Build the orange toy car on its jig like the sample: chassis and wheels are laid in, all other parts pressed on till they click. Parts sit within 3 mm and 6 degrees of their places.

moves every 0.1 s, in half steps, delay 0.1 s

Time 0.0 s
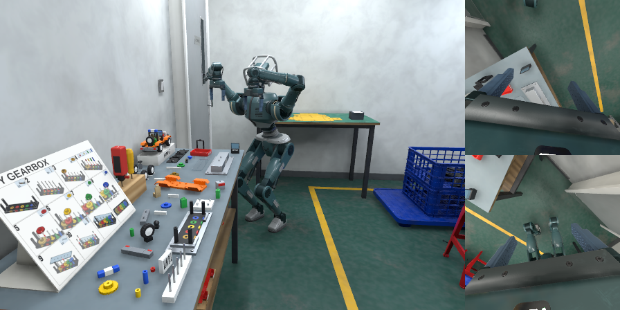C515 R475547777500600499430500571110e463505850 L532554700500600500570500429110e601518724

hold
L500502502
L502510510502500500500
L504522524506502499500e510516489
L507534537507504496500e516530481
L515542550507504496500e523540478
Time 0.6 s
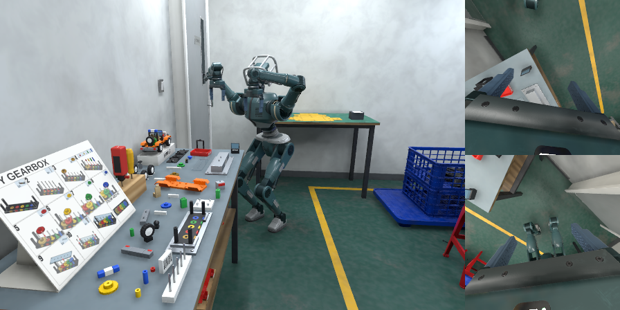C515 R475547777500600499430500571110e463505850 L532557703500600501570501428110e602519724

L522546562508504498500e529548478
L530546569508504498500e536554478
L536544569e538556480
L544540567500500500500e542556485
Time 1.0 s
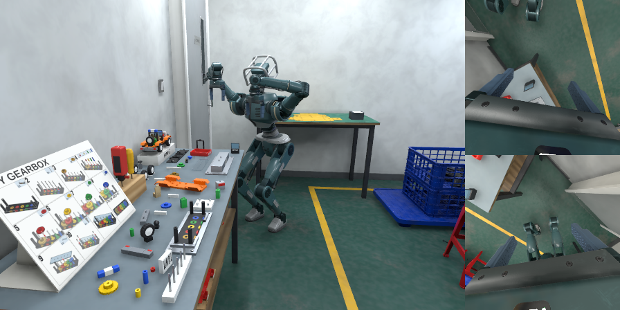C515 R474547777500600499430500571110e463506850 L536565713502600506568503426110e608529719

L548536560e541556490
L547532554497498503500e542550495
L544528544495496503500e539542500
L538522536492496502500e532532502
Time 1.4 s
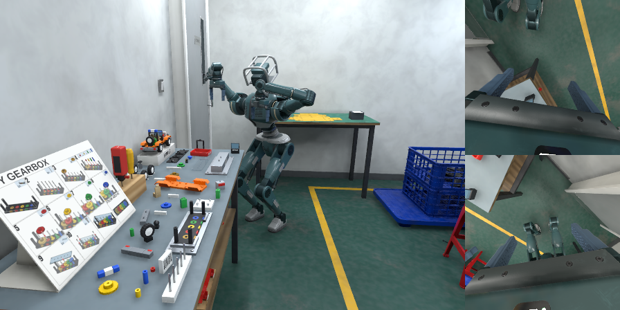C515 R475547777500600499430500571110e463505850 L546574728501600504568502427110e617540717

L529518524494496501500e523526502
L518510514496498501500e513518501
L508504506e506508500
hold
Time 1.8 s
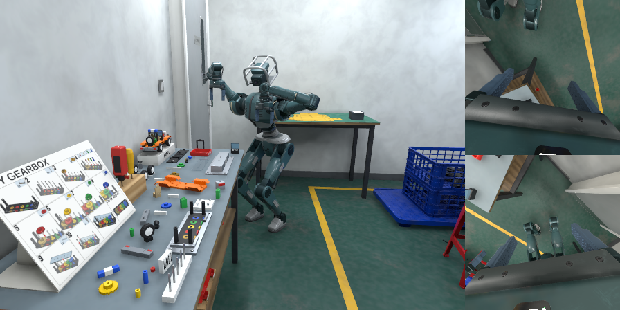C515 R475547777500600499430501571110e463505850 L552578733499600500570500428110e622546717

hold
hold
hold
R499502502
R494506510502502500500
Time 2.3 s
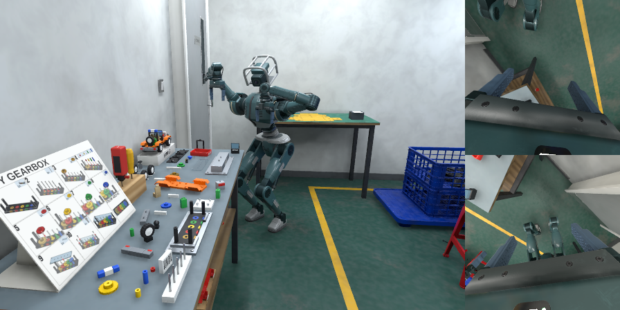C515 R475547777500600499430500571110e463506850 L553578733500600500570500428110e622546717

R487512524501506498500e478512518
R480518536503510495500e465524532
R472526551503512495500e455532542 L500500500
R468532562503514495500e452540554
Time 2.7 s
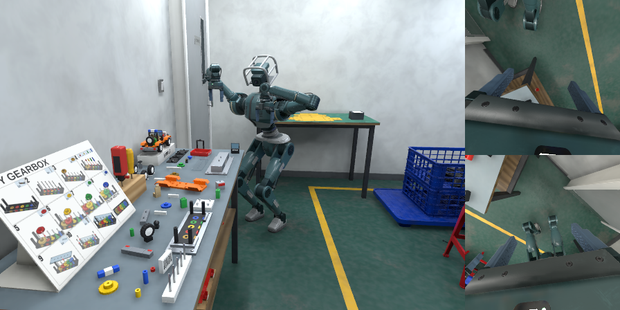C515 R471550783502600501433501575110e459508854 L553578733500600500570500428110e622546717

R467538572503518495500e450548564
R466544579503520497500e452556570
R467548583501522498500e455564575
R472550586500522500500e461568582
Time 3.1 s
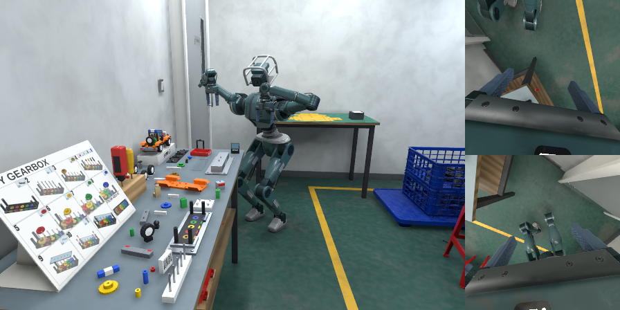C515 R464558798505600502444501583110e449518867 L553578733500600500570500428110e622546717

R475550587500524502500e471570582
R480548584500524502500e481568579
R485546578500524502500e490564575
R489542569499524504500e497558569
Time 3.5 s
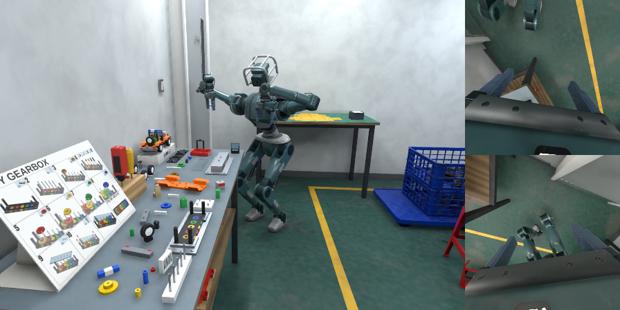C515 R459569816504600501459501591110e442532884 L553578733500600500570500428110e622546717

R493538560500522506500e503550559
R495530547499516504500e506540546
R498522533499512502500
R499512521500508502500
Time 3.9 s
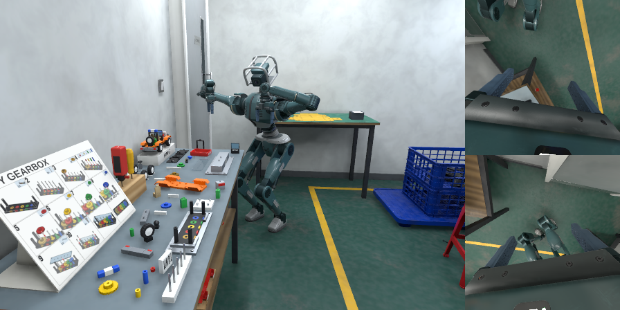C515 R458576828501600499472501596110e442543897 L553578733500600500570500428110e622546717

hold
hold
R500500500
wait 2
R500502500 L500502500
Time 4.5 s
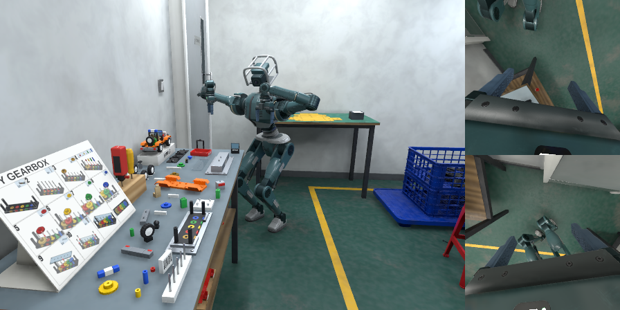C515 R458577829500600499475501597110e443545900 L553578733500600500570500428110e622546717

Re499498502 Le502496500
Re499492502 Le504492499
Re499486504 Le504486501
Re501484506 Le506484500
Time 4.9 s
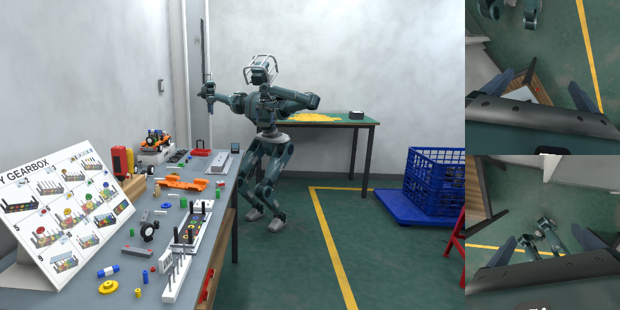C515 R458577829500600499475501597110e443544900 L553578733499600500570500428110e623545717

Re500482506 Le506482500
Re500478506 Le506478500
Re500476506 Le506476500
Re500476506 L500502502e506476500
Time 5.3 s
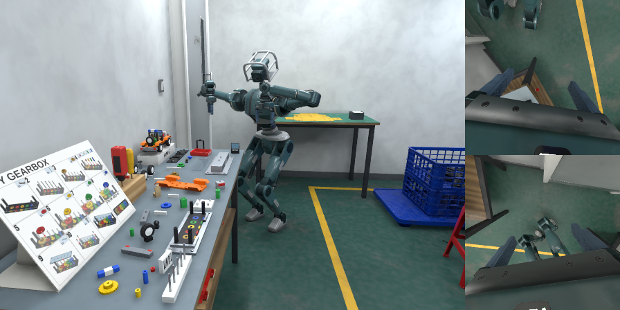C515 R458577829500600499475501597110e443541901 L553578733500600499570500428110e624541717

Re500476506 Le506476500
Re500476506 Le506476500
Re499476504 Le504478501
Re499476504 Le504478501
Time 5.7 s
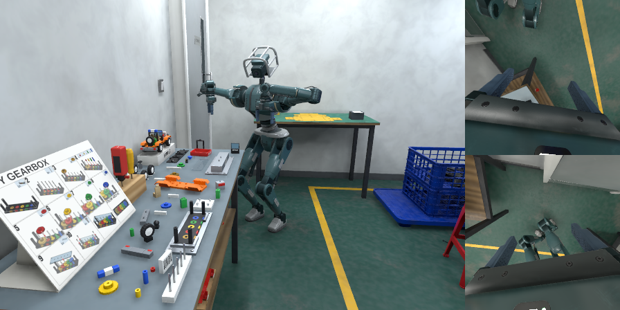C515 R458577829500600499475501597110e443535902 L553578733500600500570500428110e625536717

Re499478504 L502500500e504476501
Re499476504 Le504474501
Re499472504 L500498500e504472499
Re501468504 Le503468497
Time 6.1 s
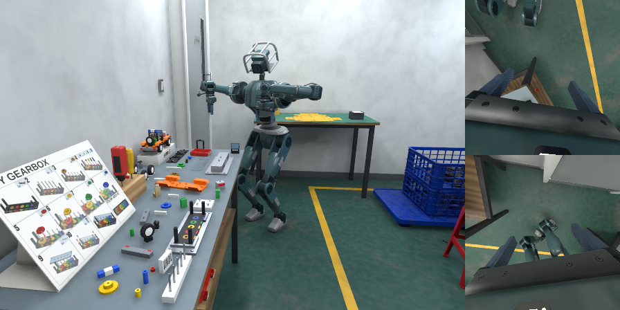C515 R458577829500600499475501597110e443530903 L553578733500600499570500428110e626531717

R500500500e500474502 Le502474500
Re500482502 L500500502e502484500
R500498500e500490502 Le502490500
Re500494502 L500498500
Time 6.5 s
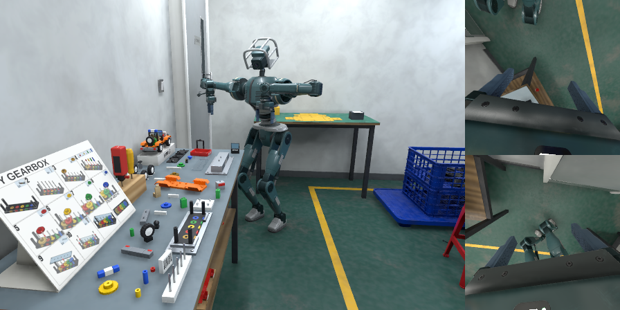C515 R458577829500600499475501597110e443525903 L553578733500600499570500428110e626526717

Re500498500 Le502498500
hold
R500498500
hold
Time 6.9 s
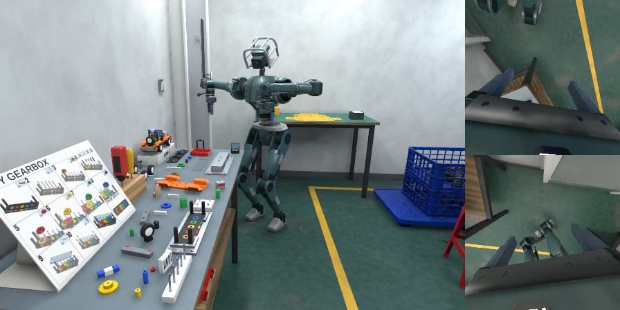C515 R458577829500600499475501597110e443524903 L553578733500600499570500428110e626525717

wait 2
B501503499
B502506498
B504510497
B505513496
